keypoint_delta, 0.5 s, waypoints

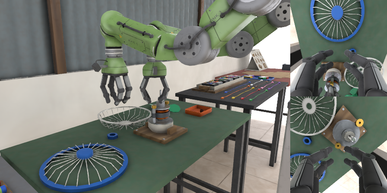R 35 217 862, 0 100 0, 100 0 2, 28, tips 18 -22 147, 18 22 147, -18 22 147, -18 -22 146. L -106 194 769, 0 100 0, -75 0 67, 27, tips 19 22 147, 18 -22 147, -18 -22 147, -18 22 147. Base. Camera 1143, 0 23 97, 100 1 0

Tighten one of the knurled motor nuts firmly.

R500521501495500501504500501t500500500i500500500m500501500r500500500 L500500500497500503503500497t500500500i500500500m500500500r500500500 B500500500
